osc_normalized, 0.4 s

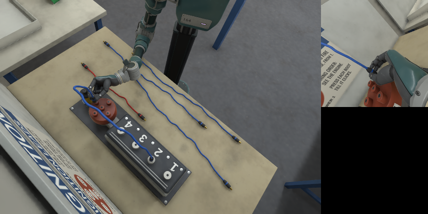R 507 -342 164, 99 -10 -6, -9 -99 3, 9, tips 16 34 124, 24 58 125, 7 58 125, -10 43 56, -22 42 51. Base. Camera 846 -66 930, -43 2 -90, -20 97 12

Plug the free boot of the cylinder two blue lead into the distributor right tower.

[-0.005, 0.003, -0.018, 0.000, 0.000, 0.000, 1.00, 0.000, 0.000, 0.000, 0.000, 0.000, 0.000, 0.000, 0.000, 0.000, 0.000, 0.000, 0.000, 0.000, 0.000, 0.000, 0.000, 0.000, 0.000]
